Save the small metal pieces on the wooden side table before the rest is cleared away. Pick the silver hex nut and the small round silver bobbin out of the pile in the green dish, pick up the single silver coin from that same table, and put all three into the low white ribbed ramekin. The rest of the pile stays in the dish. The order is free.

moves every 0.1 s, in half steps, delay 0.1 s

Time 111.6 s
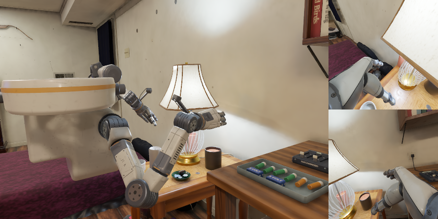C510 R540556474509551586590459515096t515488623i521606624m504606625r487607622l472604602e478596409 L482573566555583502503500400096t515512623i521394624m504394625r487393622l472396602e425531597

hold
Rm500498500
Ri498500500m500481499r500489501l500498501
Ri496500500m500456485r500458494l502476507
Ri495500500m502444462r502436467l506446496
Ri496500500m502457456r503447447l507438468
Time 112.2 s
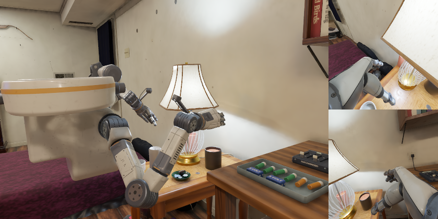C510 R540556474509551586590459515081t515488623i518606624m504563611r488565615l474579609e478596409 L482573566555583502503500400096t515512623i521394624m504394625r487393622l472396602e425531597

Rm502480467r502475452l504460454
hold
Rm500498493l501500485
Rt500501501i500498501m500500495r500500498l501500494
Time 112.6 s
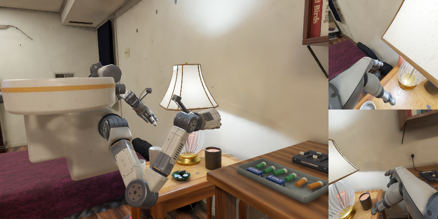C510 R540556474509551586590459515071t515488623i515605624m506543578r490540567l478539564e478596409 L482573566555583502503500400096t515512623i521394624m504394625r487393622l472396602e425531597

R499500504504498506500t500512502i500484500l501500496 L499500504500498500500
R495500509511496512500 L497500509500496500500e489492501
R492500516518494521500t500514501 L491500520500492500500e478488501
R491500522527492528500t500508500i500489486 L485500531500488500500e470486503
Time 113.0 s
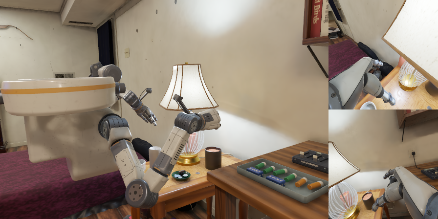C510 R539555477502544590593466514052t515499626i516589624m506543574r490540567l479539560e478597410 L481573568555583504506500400096t515512623i521394624m504394625r487393622l472396602e423530597

R490502524529490533500i501488484 L480500542500484500500e461486504
R488502523529490535500t500501497i501490485 L475498551500480500500e451484503
R490502524529490535500t500505493i501491494 L468498557502476501500e449486502
R492502525529490535500t500510485i500497498 L463500561502474501500e443486500
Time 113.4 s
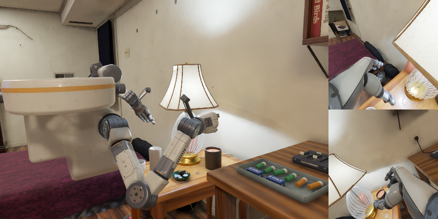C510 R536555482487522597598487516039t516505623i516576608m506543574r490540567l479539560e477600413 L476573579554583511520500402096t515512623i521394624m504394625r487393622l472396602e413527598

R492502523526492536500t500511484i500495500 L459500560500474500500e443492500
R490500524526492536500t500510488 L455498561500474500500e444508505
R492502523523492537500t501509494 L455500554500474500500
R495504522523490539500t500502500i501496499r500500499 L454500550502474501500
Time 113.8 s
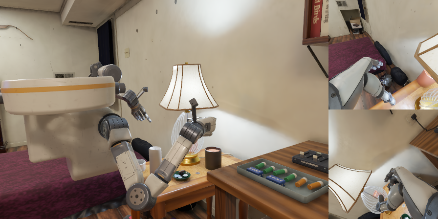C510 R534554487478498598597511522023t516519607i517571608m506543574r490540567l479539560e477602415 L467573592551583521538500408096t515512623i521394624m504394625r487393622l472396602e401529599

R496504520523492537500t501509498i502489496m500500497r500500497l500500498 L459498541502478501500
R494502519523492537500t501502499i500501500m500500501r500500499l501500500 L466500533500482500500
R494502517520494534500t501503498i500499500m500500501 L473500525500486500500
R497502514513496525500t501499500i499506502r500500501l500500501 L482500515502492501500
